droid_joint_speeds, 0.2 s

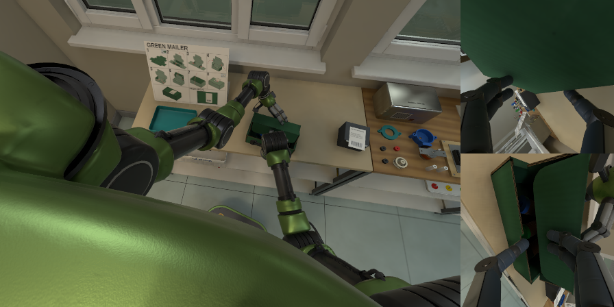R joints -35 4 96 -4 -92 28, 532 28 114, 74 9 -66, 66 8 75, 28, tips 0 -22 145, 12 23 147, -12 23 147. L joints -5 37 44 19 -68 -124, 658 30 111, -21 -77 -60, 56 41 -72, 81, tips 0 52 145, 12 -46 147, -12 -46 147. Torso joints 678. Base. Camera 86 25 909, 35 17 -92, 43 -90 0

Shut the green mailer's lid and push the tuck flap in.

[-0.02, -0.05, -0.04, 0.00, 0.09, 0.03, 0.76, 0.000, 0.000, 0.000, 0.000, 0.000, 0.000, 0.000, 0.000, 0.000, -0.02, -0.38, 0.63, -0.07, 0.20, -0.04, 0.37, 0.000, 0.006, 0.004, 0.000, 0.000, 0.000, 0.000, 0.000, 0.000, 0.000, 0.000, 0.000, 0.00]
